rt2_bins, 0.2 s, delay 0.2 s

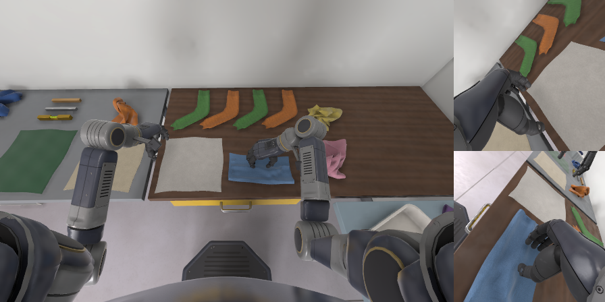R 440 -131 839, 0 0 -100, 7 100 0, 40, tips 15 19 124, 21 74 125, 4 74 125, -12 75 122, -27 77 109. L 470 239 922, 0 0 -100, -97 26 0, 74, tips 15 -2 124, 21 -91 125, 4 -91 126, -13 -92 121, -27 -93 108. Base. Head 0 57. Camera 103 0 1469, 54 0 -84, 0 -100 0

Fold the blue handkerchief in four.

0 128 128 124 128 128 128 147 128 128 128 128 128 128 128 128 128 128 128 128 128 128 128 128 128 128 128 128 128 58 128 128 128 128 128 128 128 128 128 128 128 128 128 128 128 128 128 128 128 128
